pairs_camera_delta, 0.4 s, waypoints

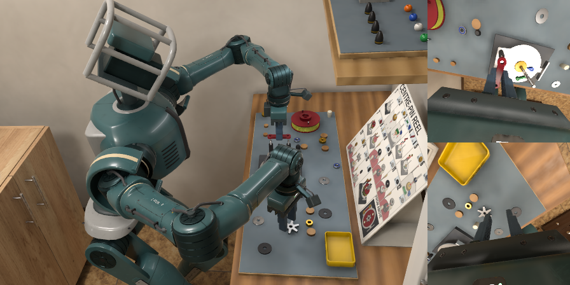R 191 204 1142, 11 79 60, -61 54 -58, 33. L 208 -26 1395, 10 79 60, -14 61 -78, 13. Base. Camera 976, -11 -79 -60

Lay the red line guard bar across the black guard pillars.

R: position x=+0 y=+0 z=+0 | L: position x=+2 y=+7 z=+5 grip=-6 | base forward=+0 left=+0 turn_left=+0.0
